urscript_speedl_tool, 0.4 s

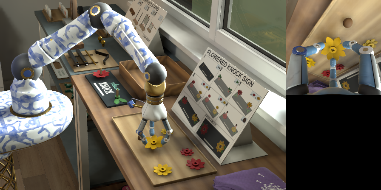R 52 881 1387, 0 100 0, 83 0 56, 57, tips 0 -35 146, 32 17 146, -33 18 146. Base. Camera 930, 1 46 89, 100 -2 0

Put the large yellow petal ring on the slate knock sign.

speedl(in_tool([0.186, 0.043, -0.065, -0.01, -0.01, -0.20]), a=5)
rq_move(180)
set_thumb([0.000, 0.000, 0.000])
set_index([0.000, 0.000, 0.000])
set_middle([0.000, 0.000, 0.000])
set_base([0.000, 0.000, 0.000])
